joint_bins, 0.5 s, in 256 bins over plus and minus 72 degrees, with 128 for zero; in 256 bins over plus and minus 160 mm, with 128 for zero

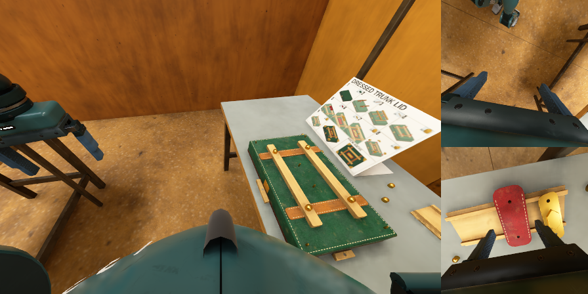R joints 93 99 -122 49 -71 69 22, 168 -776 67, -1 0 -100, -97 -24 1, 83. L joints 144 81 -121 128 -70 102 -113, 310 331 303, 1 0 -100, -34 94 0, 110. Torso joints 416. Base. Head 0 45. Camera 111 0 546, 71 0 -71, 0 -100 0

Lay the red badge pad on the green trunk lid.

127 125 121 124 135 125 125 193 128 128 128 128 128 128 128 255 128 128 128 128 128 128
